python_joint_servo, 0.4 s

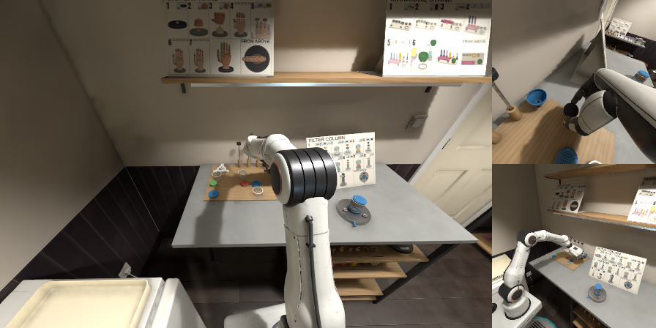R joints 0 25 91 -67 63 108, 748 -136 981, 38 -1 -93, 0 -100 1, 22, tips 22 35 177, 21 94 178, 9 63 91, -14 59 82, -31 59 74. Torso joints 469. Base. Camera 29 142 1553, 81 -14 -57, -17 -99 0
arm.servo_j([-0.001, 0.439, 1.596, -1.162, 1.093, 1.886])
arm.gripper.move(0.022)
arm.move_thumb(0.022, 0.035, 0.177)
arm.move_index(0.021, 0.094, 0.178)
arm.move_middle(0.009, 0.063, 0.091)
arm.move_ring(-0.014, 0.059, 0.082)
arm.move_little(-0.031, 0.059, 0.074)
torso.move(0.469)
base.move(0.000, 0.000, 0.000)

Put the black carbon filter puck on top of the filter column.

arm.servo_j([0.204, 0.174, 1.927, -1.031, 0.683, 1.692])
arm.gripper.move(0.008)
arm.move_thumb(0.022, 0.046, 0.175)
arm.move_index(0.023, 0.084, 0.176)
arm.move_middle(0.009, 0.064, 0.090)
arm.move_ring(-0.014, 0.061, 0.080)
arm.move_little(-0.031, 0.059, 0.073)
